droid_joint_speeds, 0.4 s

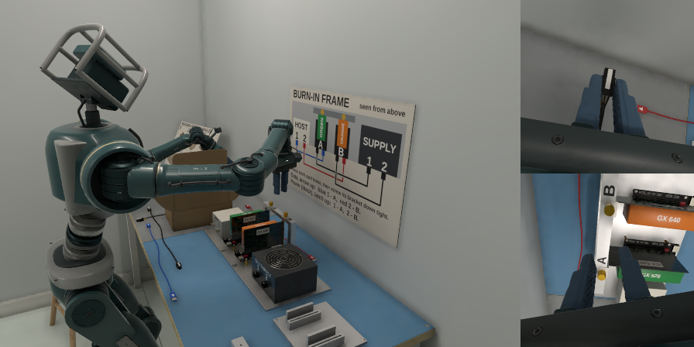R joints 87 25 -73 69 -99 105 118, 565 -163 229, -1 -1 -100, -97 -26 1, 26. L joints 41 45 -26 97 -143 72 27, 621 338 194, 74 1 -68, 3 -100 2, 14. Torso joints 420. Base. Camera -103 -1134 669, 49 81 -31, 86 -52 0

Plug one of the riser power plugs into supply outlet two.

[0.00, 0.00, 0.00, 0.00, 0.00, 0.00, 0.00, 0.76, 0.11, 0.24, 0.20, 0.52, 0.05, 0.38, 0.27, 1.00, 0.000, 0.000, 0.000, 0.000]
